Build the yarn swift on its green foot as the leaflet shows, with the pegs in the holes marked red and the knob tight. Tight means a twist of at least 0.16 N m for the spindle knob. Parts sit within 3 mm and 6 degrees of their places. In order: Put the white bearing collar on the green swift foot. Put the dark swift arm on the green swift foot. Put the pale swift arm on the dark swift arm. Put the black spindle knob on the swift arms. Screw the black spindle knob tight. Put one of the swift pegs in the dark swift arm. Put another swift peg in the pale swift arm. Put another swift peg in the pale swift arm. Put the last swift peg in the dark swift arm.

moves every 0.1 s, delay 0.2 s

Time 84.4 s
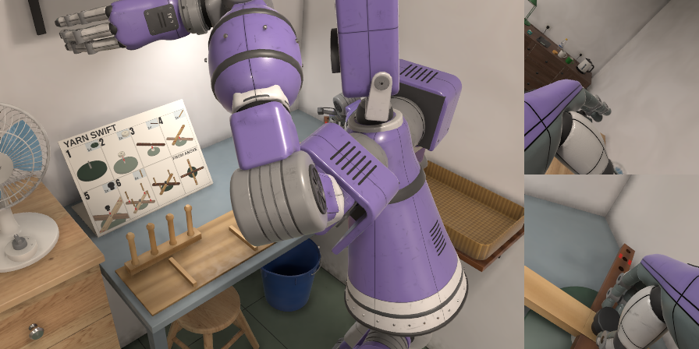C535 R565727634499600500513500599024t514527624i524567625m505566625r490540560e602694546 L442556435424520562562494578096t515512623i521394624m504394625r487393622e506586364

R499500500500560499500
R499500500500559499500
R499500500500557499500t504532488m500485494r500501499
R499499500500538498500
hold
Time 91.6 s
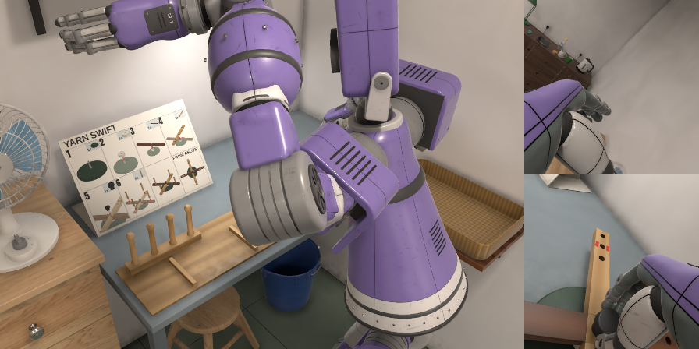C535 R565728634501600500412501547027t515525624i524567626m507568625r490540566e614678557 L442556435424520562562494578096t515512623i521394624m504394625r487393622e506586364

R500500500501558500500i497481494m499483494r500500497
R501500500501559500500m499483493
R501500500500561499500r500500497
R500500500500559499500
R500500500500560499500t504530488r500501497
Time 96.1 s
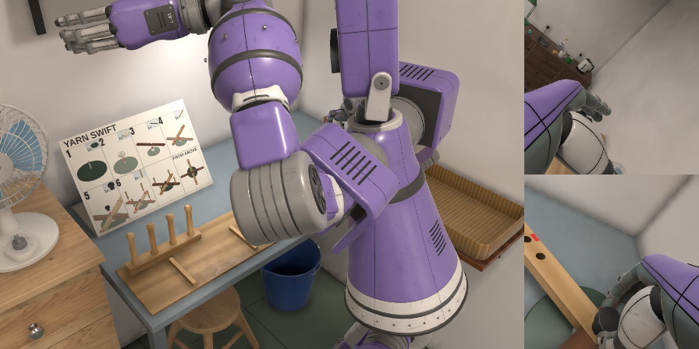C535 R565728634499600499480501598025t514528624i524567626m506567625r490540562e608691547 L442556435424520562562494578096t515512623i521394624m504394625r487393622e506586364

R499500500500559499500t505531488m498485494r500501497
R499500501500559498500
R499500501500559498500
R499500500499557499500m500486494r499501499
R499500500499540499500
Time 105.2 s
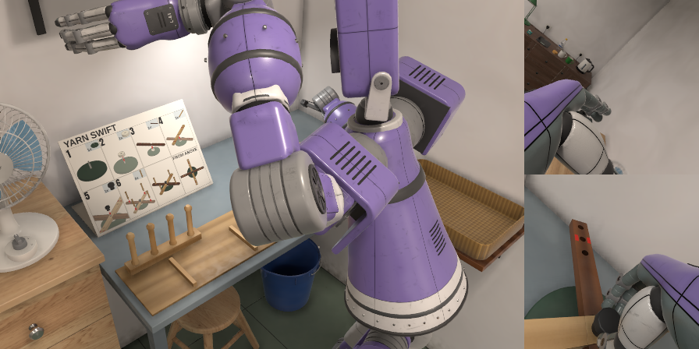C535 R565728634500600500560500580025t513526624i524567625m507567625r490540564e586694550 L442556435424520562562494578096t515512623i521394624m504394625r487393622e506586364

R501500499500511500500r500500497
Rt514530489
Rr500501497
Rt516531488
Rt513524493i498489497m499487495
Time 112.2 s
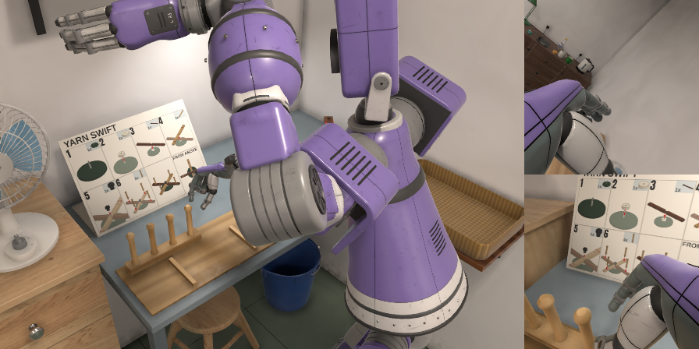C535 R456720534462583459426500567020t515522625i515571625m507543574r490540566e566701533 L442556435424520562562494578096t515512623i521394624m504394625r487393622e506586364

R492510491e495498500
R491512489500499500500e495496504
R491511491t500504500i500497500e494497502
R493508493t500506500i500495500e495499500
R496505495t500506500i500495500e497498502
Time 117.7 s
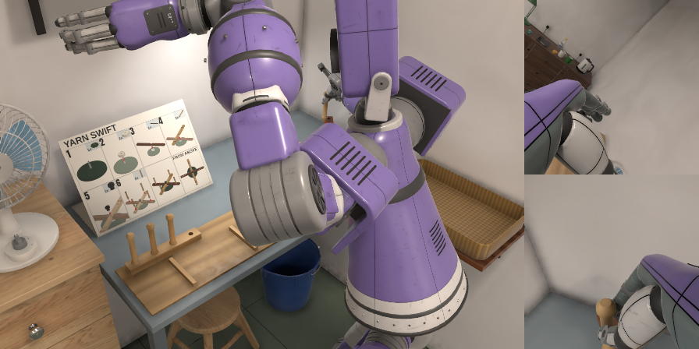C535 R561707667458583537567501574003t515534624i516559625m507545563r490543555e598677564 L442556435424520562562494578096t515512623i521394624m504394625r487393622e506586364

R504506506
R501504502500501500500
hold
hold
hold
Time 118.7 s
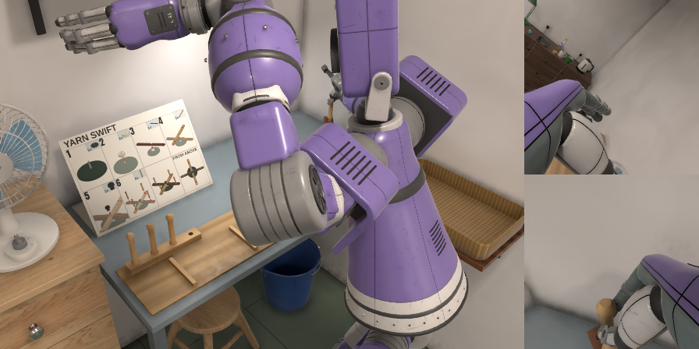C535 R568711675462583541572499569003t515534624i516559625m507545563r490543555e594675567 L442556435424520562562494578096t515512623i521394624m504394625r487393622e506586364

R500507500
R500506500
R500503500
hold
hold
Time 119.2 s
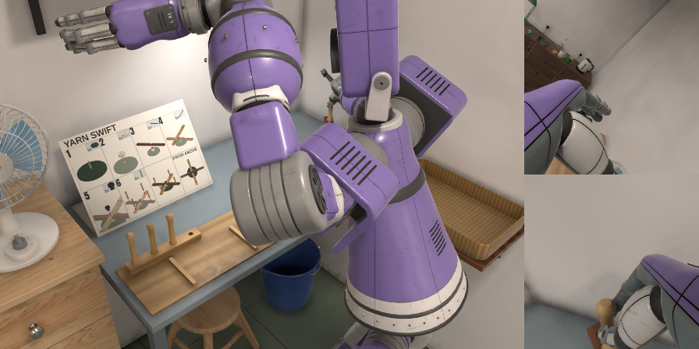C535 R567714675462583542572498569003t515534624i516559625m507545563r490543555e594676566 L442556435424520562562494578096t515512623i521394624m504394625r487393622e506586364

R500502500
R500504500
R500507500
R500507500
R500506500
R500503500t501509498i502491497
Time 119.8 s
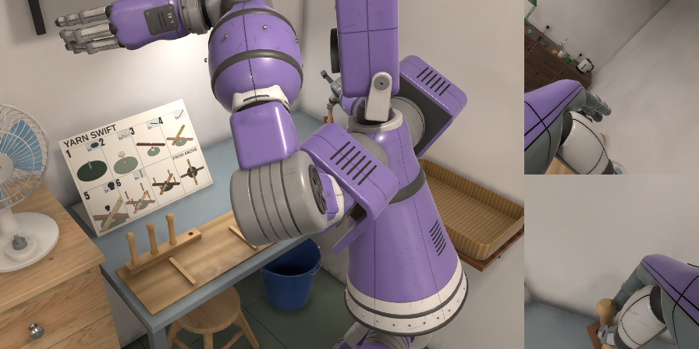C535 R568716675462583542572498569003t515534624i516559625m507545563r490543555e593676566 L442556435424520562562494578096t515512623i521394624m504394625r487393622e506586364

Rt500503499i500497499
Rt500499500i500501500
Rt500499500
Rt500498500i500502500
Rt500498500i499502500
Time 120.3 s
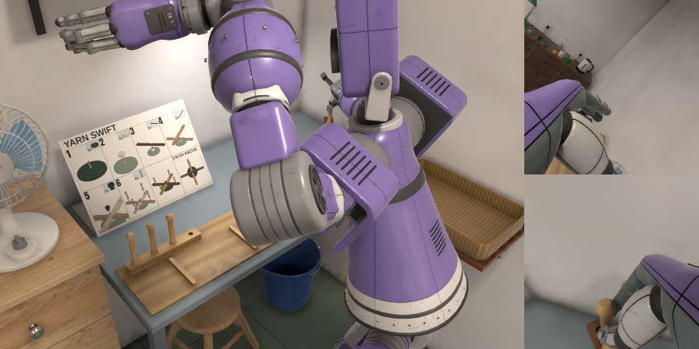C535 R567718675462583542572498569005t515533624i516560625m507545563r490543555e593676566 L442556435424520562562494578096t515512623i521394624m504394625r487393622e506586364

Rt500494500i499506500m500500502r500499502
Rt500492500i499509500r500499505
Rt500493500m500499507r500498508
Rm499499504r500498506
Rm499500506r500499505
R501499499m500500502
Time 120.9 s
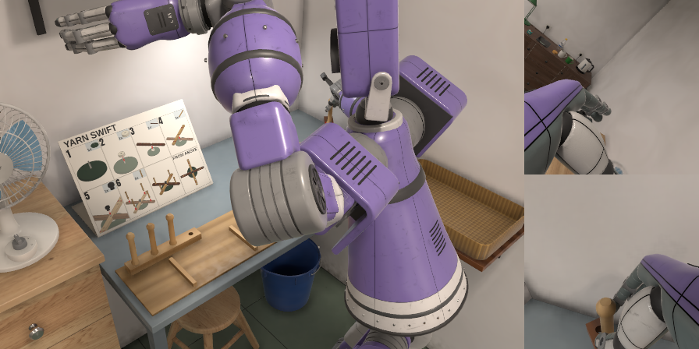C535 R567718675462583542572498569018t515524624i515570625m507544566r490541560e593676566 L442556435424520562562494578096t515512623i521394624m504394625r487393622e506586364

R502496498m500500502r500500502
R504491495m500500502
R506486493r500500501
R506482487m500500502
R505479481500499500500m500500502
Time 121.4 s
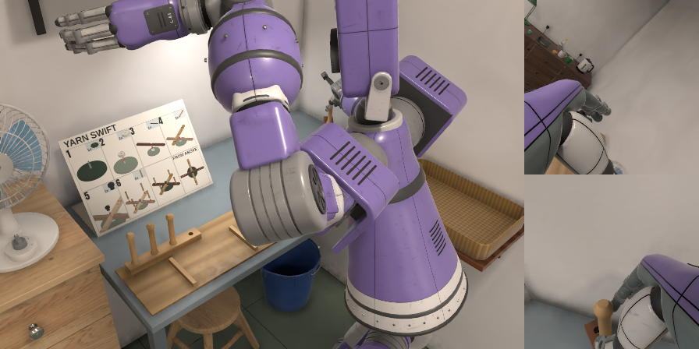C535 R568716674462583542572498569020t515523624i515571625m506544571r490540565e595677565 L442556435424520562562494578096t515512623i521394624m504394625r487393622e506586364

R502480472500497500500m500500502
R498482465500494500500e533507482
R493486457499491500500
R489489452499489500500
R485494448499487500500
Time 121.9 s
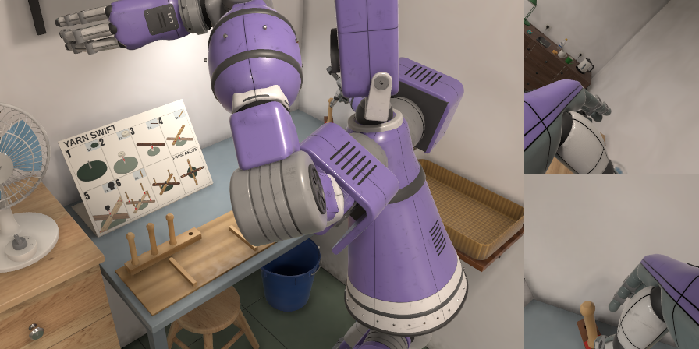C535 R570706663461582541570497572020t515523624i515571625m506543574r490540566e607680559 L442556435424520562562494578096t515512623i521394624m504394625r487393622e506586364

R481496447499486501500
R479497448499485501500e522507476
R478498448499485500500e520505478
R476499449499485500500e516504480
R474499449499484500500e512504481
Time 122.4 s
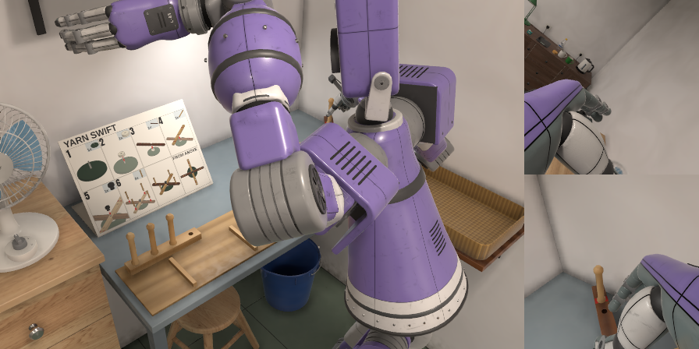C535 R562702636453582531552498585020t515523624i515571625m506543574r490540566e620685546 L442556435424520562562494578096t515512623i521394624m504394625r487393622e506586364

R473500451499484500500e510503484
R472501452499485500500e508503487
R470501452499485500500e505503490
R469500453500485501500e502503493
R468500455500485501500e499503496
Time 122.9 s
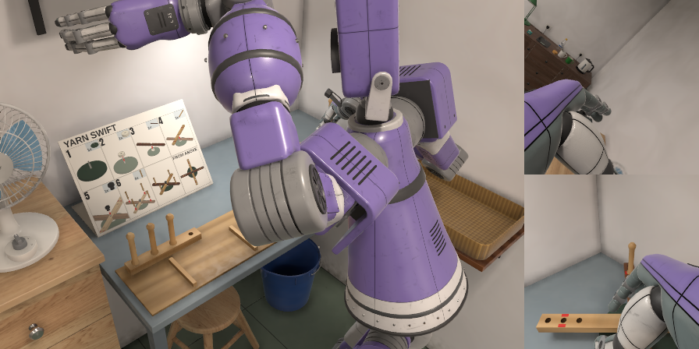C535 R550702613447583519531498595020t515523624i515571625m506543574r490540566e626687537 L442556435424520562562494578096t515512623i521394624m504394625r487393622e506586364

R466501456499485500500e496503500
R464500457499485500500e491504504
R464502458499485500500e488505505
R463503458499485500500e484508506
R461501460500485501500e480508507
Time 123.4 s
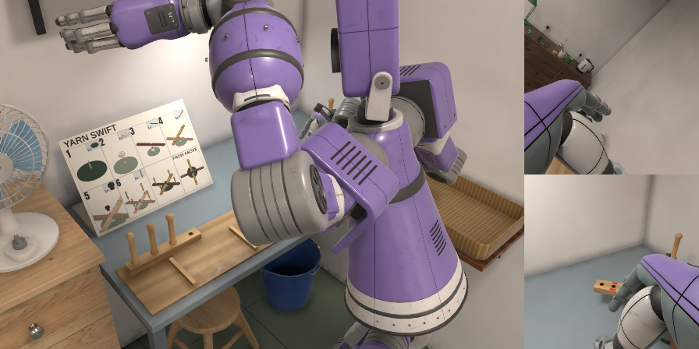C535 R531702587444583503503498600020t515523624i515571625m506543574r490540566e625689536 L442556434424520562562494578096t515512623i521394624m504394625r487393622e506586364

R460503461499485500500
R460502462499485500500
R458504462499485500500
R457504464500485501500
R456504466500485501500
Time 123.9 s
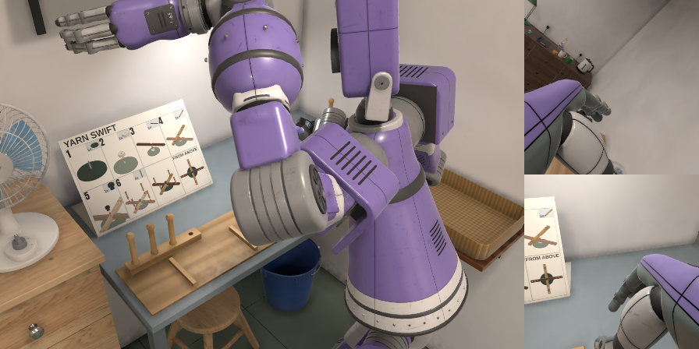C535 R512703566446583488477499597020t515523624i515571625m506543574r490540566e613694539 L442556435424520562562494578096t515512623i521394624m504394625r487393622e506586364

R455504467500485500500
R454505468499485500500e459506503
R454506470499486500500e460504502
R453507471499486501500e459503499
R452508472500486501500e459501498
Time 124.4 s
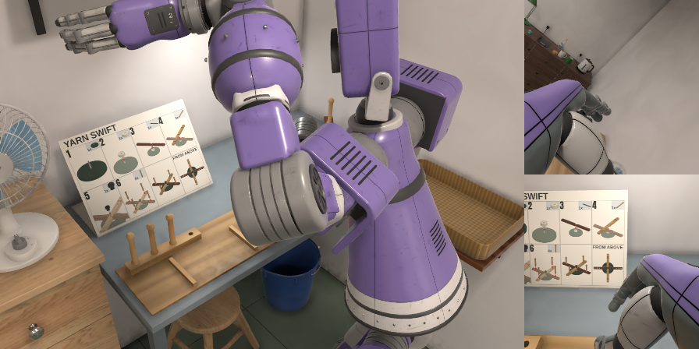C535 R489706547451583474452499588020t515523624i515571625m506543574r490540566e593699540 L442556435424520562562494578096t515512623i521394624m504394625r487393622e506586364

R451510474500485500500
R450511476500486500500
R452513479499487501500
R454516480499488501500
R461518484499491500500
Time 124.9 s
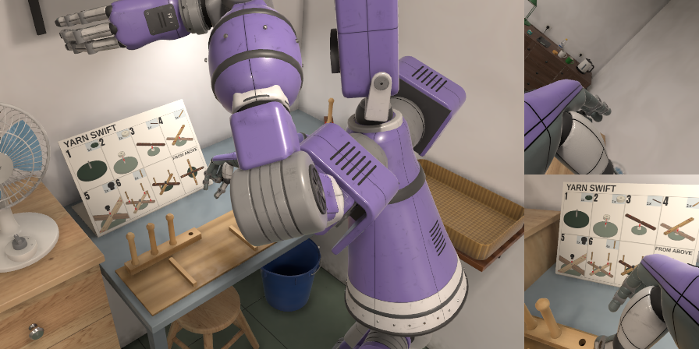C535 R464710533459583462432500573020t515523624i515571625m506543574r490540566e571699539 L442556435424520562562494578096t515512623i521394624m504394625r487393622e506586364

R468517488500493500500e474492497
R478513493500496501500e484491503
R486510496e490492505
R494507499
hold
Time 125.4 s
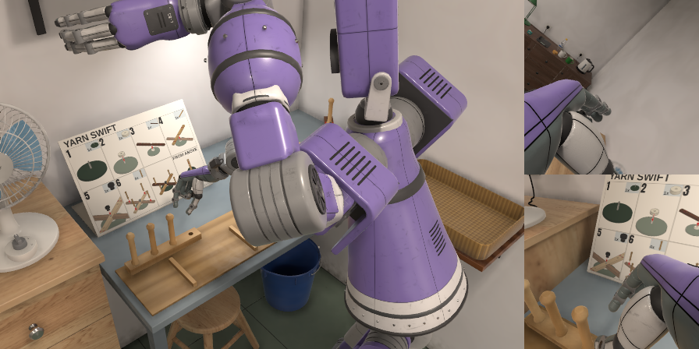C535 R446718525466583456421500561020t515523624i515571625m506543574r490540566e556695538 L442556434424520562562494578096t515512623i521394624m504394625r487393622e506586364

hold
hold
R499502499
R497504496
R494508492
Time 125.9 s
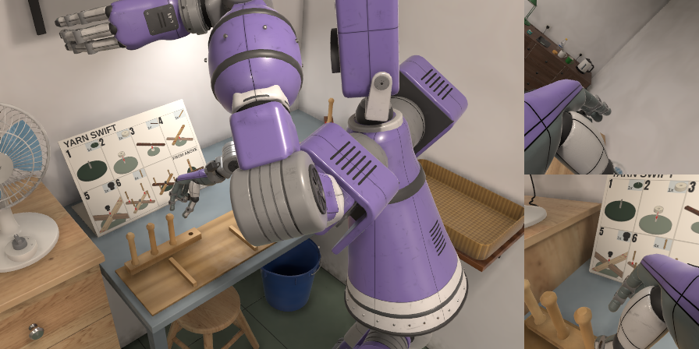C535 R444720524465583456421499561020t515523624i515571625m506543574r490540566e555694538 L442556435424520562562494578096t515512623i521394624m504394625r487393622e506586364

R492510490
R491511489
R492510490t500502500i500497500
R494508492t500504500i500494500
R497505495500500499500
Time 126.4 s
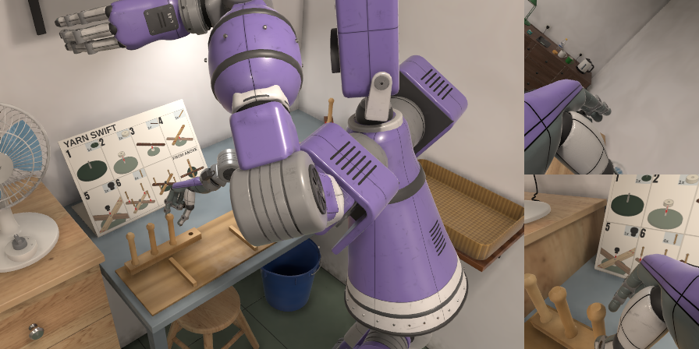C535 R441724520465583456421500561019t515523624i515571625m506543574r490540566e552695535 L442556435424520562562494578096t515512623i521394624m504394625r487393622e506586364

R499502498t500504500i500494500
Rt500503500i500494500
R500501500t500503500i501494500
Rt500504500i501494500
Rt500504500i501494500
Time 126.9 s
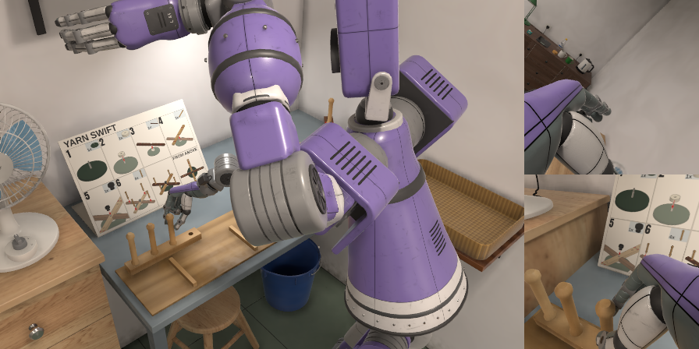C535 R439726518466583456421500561011t515528624i515564626m506543574r490540566e550695533 L442556435424520562562494578096t515512623i521394624m504394625r487393622e506586364

Rt500504500i500494500
Rt500501500i500497499
Rt501506498i501492497m500500498r500500498
R500499500t501512496i502488495m500500497r500500497
R500497500t501513496i502488495m500500497r500500497
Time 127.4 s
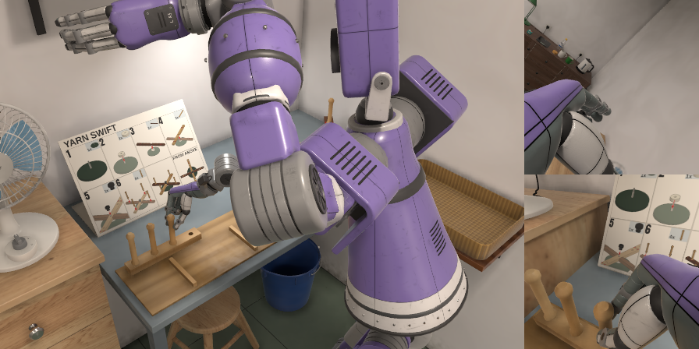C535 R439726518466583456421500561005t515530625i516557626m506543574r490540566e550695533 L442556435424520562562494578096t515512623i521394624m504394625r487393622e506586364

R500493500t501514496i502488495m500500497r500500497
R500487500m500500497r500500497
R501481501m500500497r500500497
R505476504m500500497r500500497
R512473508500501500500e507495518
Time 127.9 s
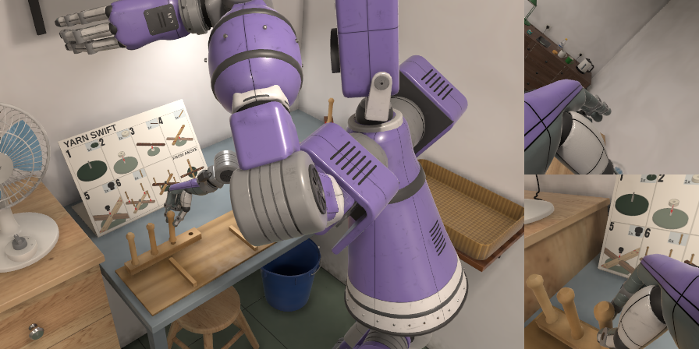C535 R439724518466583456421500561004t515531624i516556625m506544570r490540562e550694533 L442556435424520562562494578096t515512623i521394624m504394625r487393622e506586364

R521473514500504500500m500500497r500501497e515496522
R528476519499506500500
R536481524499508500500i502488496m500500497
R543486528500510500500r500501499
R547491530500512499500
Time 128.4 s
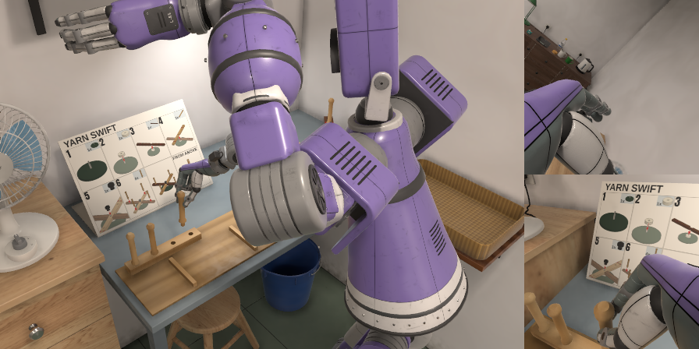C535 R449710525463583458425500566004t515531624i516556625m507544565r490541557e555693540 L442556435424520562562494578096t515512623i521394624m504394625r487393622e506586364

R548493532500513499500m500501498r500501499
R548495532500513500500
R549496533500514500500e546498511
R549497532500514499500
R549497532500514499500
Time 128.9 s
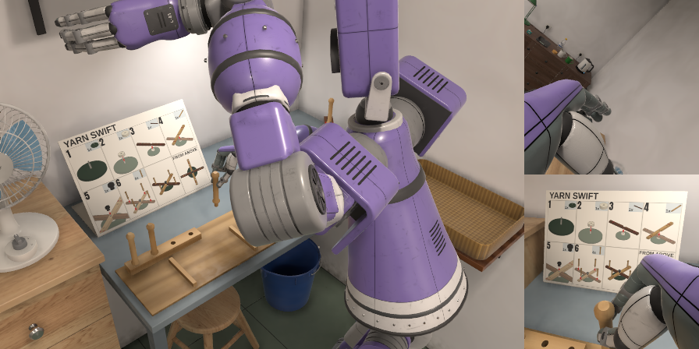C535 R472705540454582467441500581004t515532624i516557625m507545563r490543556e576696546 L442556435424520562562494578096t515512623i521394624m504394625r487393622e506586364

R548497531500513500500
R548498532500513500500
R549498532500514499500e548484503
R547499532500514499500e546481502
R548499532500514500500
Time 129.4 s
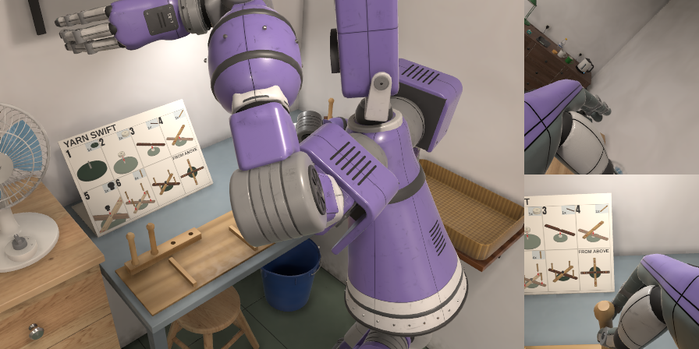C535 R497703557448582478462500592004t515532624i516557625m507545562r490543556e600692549 L442556435424520562562494578096t515512623i521394624m504394625r487393622e506586364

R548500531500513500500
R547499531500513499500
R548499532500514499500
R548500532500514499500
R548500532500514500500
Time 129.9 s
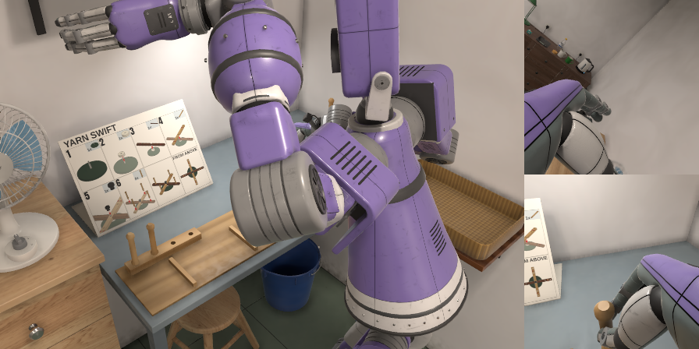C535 R521703573444583491485501599004t515532624i516557625m507545562r490543556e624682547 L442556435424520562562494578096t515512623i521394624m504394625r487393622e506586364

R548501532500514500500e527491476
R548501532501514499500e523493476
R547501531501514499500e519494477
R548501532500514500500e515496477
R548502531500514500500e512497480
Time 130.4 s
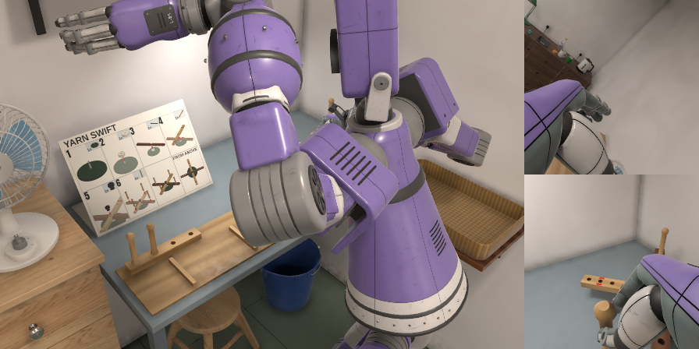C535 R546702590444583505509500600004t515532624i516557625m507545562r490543556e639676536 L442556435424520562562494578096t515512623i521394624m504394625r487393622e506587364

R548502531500514499500e510498483
R548502531501514499500e507498486
R546502531501514500500e505498490
R546503531500514500500
R546503531500514500500
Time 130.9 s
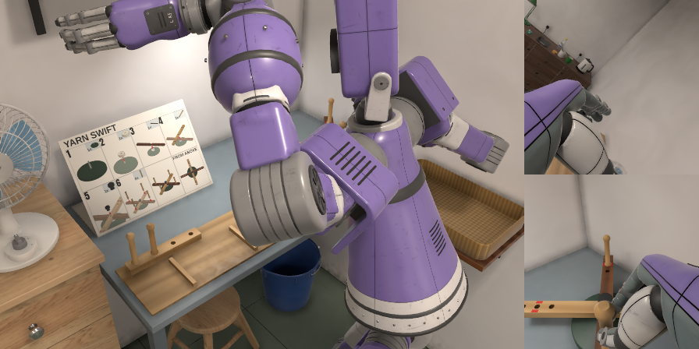C535 R571703607447583518533500595004t515532624i516557625m507545562r490543556e646673527 L442556434424520562562494578096t515512623i521394624m504394625r487393622e506586364

R546504531500513499500
R546506531500513499500e500499502
R541508528500511500500e500498503
R538510525501509500500e499499504
R530511520501507499500
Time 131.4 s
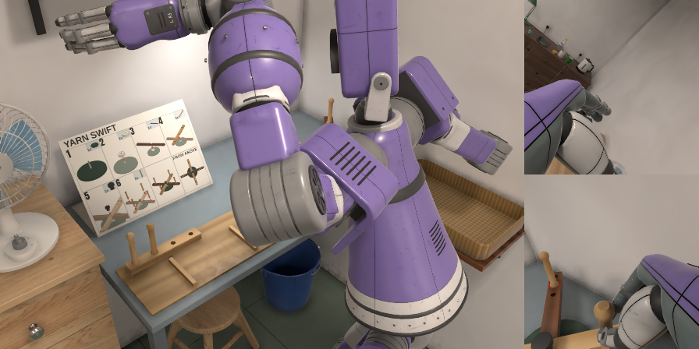C535 R592705622452583528552501586004t515532624i516557626m507545562r490543556e647673525 L442556435424520562562494578096t515512623i521394624m504394625r487393622e506587364

R523510515500505499500
R513507510
R507506505
R502504501
hold
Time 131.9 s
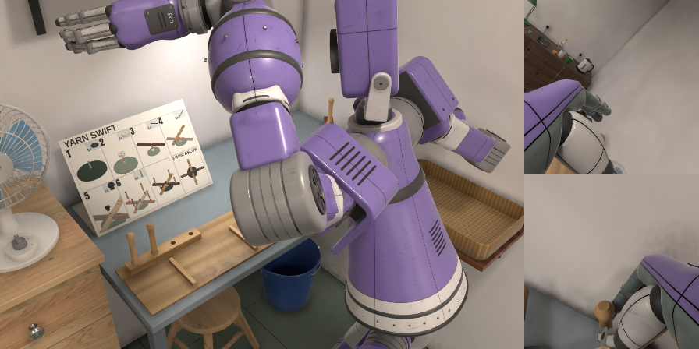C535 R607710632455583533560501580004t515532624i516557626m507545562r490543556e646673527 L442556435424520562562494578096t515512623i521394624m504394625r487393622e506587364

hold
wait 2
R501501501500501501500t502513496r500501500
R501503502499501502500
R501504502
R500505501499500501500
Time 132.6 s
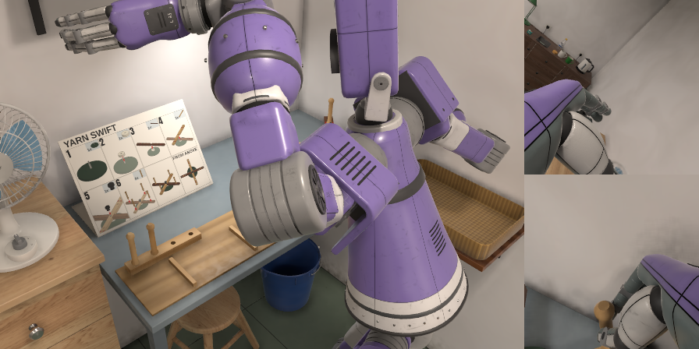C535 R607711632456583533561500579004t515532624i516557626m507545562r490543556e646673527 L442556435424520562562494578096t515512623i521394624m504394625r487393622e506587364

R500506500499500501500
R500506500
R501505500
hold
hold
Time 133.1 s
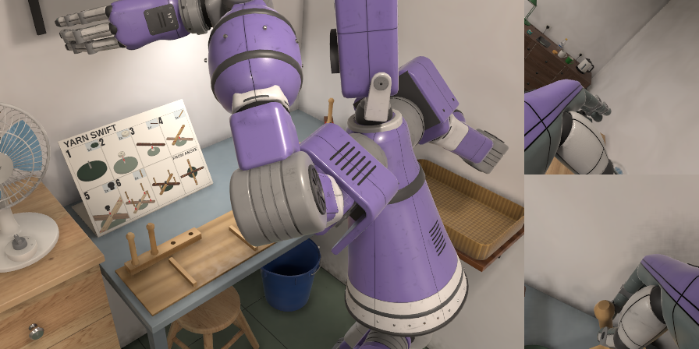C535 R607714632454582532561503579004t515532624i516557626m507545562r490543556e645674527 L442556435424520562562494578096t515512623i521394624m504394625r487393622e506587364

hold
R500501500
R500504500
R500506500
R500507500
R500506500
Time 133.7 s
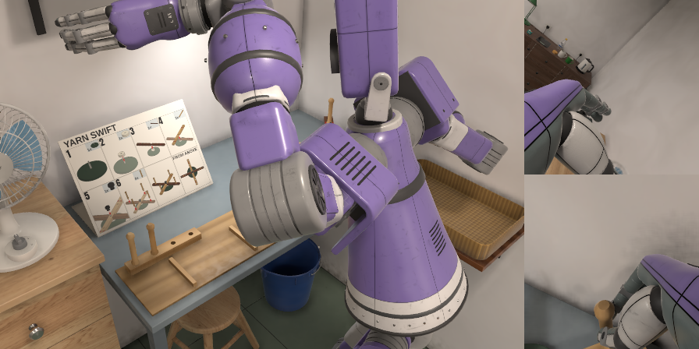C535 R608715632454583532561503579004t515532624i516557626m507545562r490543556e645674527 L442556435424520562562494578096t515512623i521394624m504394625r487393622e506587364

R500504500t502510498i502490497
Rt501503499i501497499
Rt500499500i500501500
R500500500
Rt499498500i499502500
Rt500498500
